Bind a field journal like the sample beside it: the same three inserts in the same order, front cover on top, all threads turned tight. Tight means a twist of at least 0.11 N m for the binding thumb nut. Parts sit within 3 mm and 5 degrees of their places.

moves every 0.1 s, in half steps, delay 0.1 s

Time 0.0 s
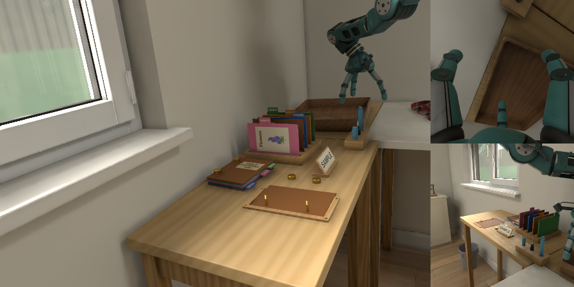C517 R623564557500600500420500560148t500416653i573542653m427542653e628489507

hold
R486498508504506501500t500506500i495497500m505497500
R468494520512514502500t500512500i490494500m510494500
R447488531520522502500i490494500m510494500
R430484536526530503500t500509500i491495500m509495500
R423482532529536507500t500506500i491495500m509495500
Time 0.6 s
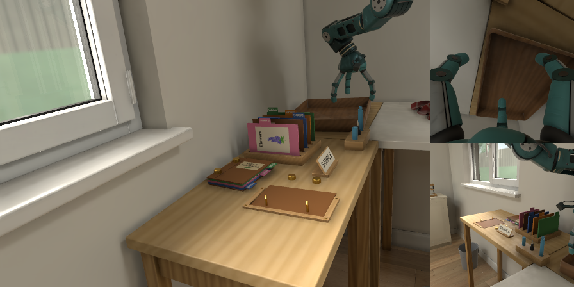C517 R615562562500599511428492569128t500427653i563536653m437536653e626487508

R424482526529540509500t500505500i491495500m509495500
R429484519526542511500t500505500i491495500m509495500
R432482514526542511500t500507500i491495500m509495500
R434482506524542513500t500508500i491495500m509495500
R437482498519544516500t500508500i490494500m510494500
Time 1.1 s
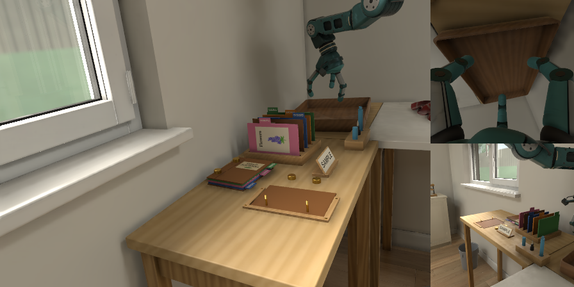C517 R596557568501593535459468585102t500437653i550529653m450529653e618486506

R442482493517544517500t500508500i490494500m510494500
R446484486515544517500t500508500i490494500m510494500
R451482481513546517500t500508500i490494500m510494500
R454482473511546518500t500508500i489494500m511494500
R457482468508546520500t500511500i489494500m511494500
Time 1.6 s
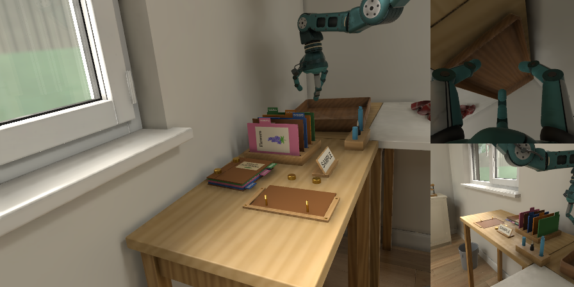C517 R581552566505588548502452588072t500449653i536521653m464521653e614491499

R461482460506544521500t500512500i489493500m511493500
R464482455502544523500t500512500i489493500m511493500
R467482449500544522500t500513499i488493499m512493499
R470482444496546524500t500513499i494497499m506497499
R471480438494544523500t500513500i495497500m505497500
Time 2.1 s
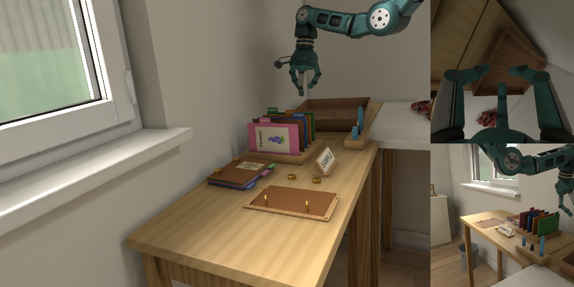C517 R571547554507587548546454576035t500467653i519511653m481511653e614498489

R474480434490544522500t500512500i497498500m503498500
R475480426487542524500t500501500
R476482420483542523500t500506497i489493495m511493495
R479482417481540523500t500503500i499499500m501499500
R481482415480538523500t500505499i496497498m504497498
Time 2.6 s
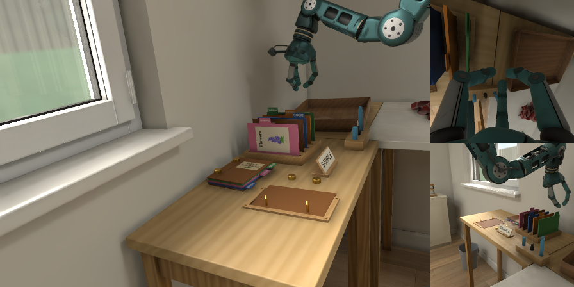C517 R564542534505594535580476555015t500479651i512507651m488507651e617505479

R483482417478534520500t500509497i491495495m509495495
R485484430479528516500t500500501i503502501m497502501
R489490449484520511500t500501500i500500501m500500501
R494496468491512506500t500497503i508504504m492504504
hold
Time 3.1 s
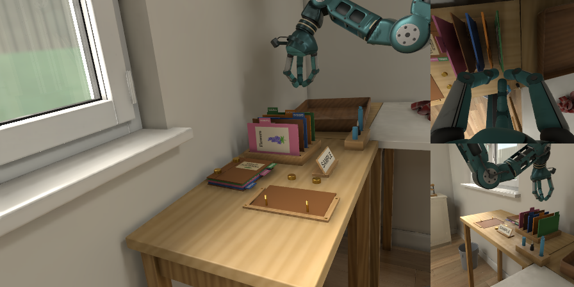C517 R560538515497598519594496534011t500484651i511506651m489506651e621510471

Rt500499501
hold
hold
R492502499496504499500
R480506496493512497500
